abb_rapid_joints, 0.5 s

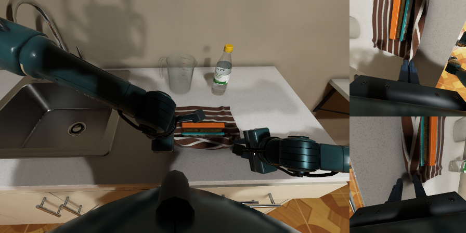R joints 68 69 -102 136 -155 56 -16, 392 -207 940, 56 19 -80, 79 17 59, 28. L joints 105 17 -117 122 -114 66 20, 391 21 996, 38 -7 -92, -93 1 -38, 2. Torso joints 478. Base. Head 0 48. Camera 108 0 1404, 67 0 -74, 0 -100 0
T_ROB_R: MoveAbsJ [68.3,69.0,-102.3,135.5,-154.9,55.5,-15.7], vmax, fine, tool0;
T_ROB_R: g_MoveTo 28.0;
T_ROB_L: MoveAbsJ [104.6,17.1,-116.7,121.5,-113.9,66.4,20.3], vmax, fine, tool0;
T_ROB_L: g_MoveTo 1.8;
Set_torso [477.5];
Set_base [0.0,0.0,0.0];
Set_head [0.1,48.0];

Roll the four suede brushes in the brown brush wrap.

T_ROB_R: MoveAbsJ [68.0,68.4,-102.2,133.4,-156.2,52.4,-17.2], vmax, fine, tool0;
T_ROB_R: g_MoveTo 25.0;
T_ROB_L: g_MoveTo 2.9;
Set_base [0.2,0.2,0.0];
Set_head [0.1,47.9];
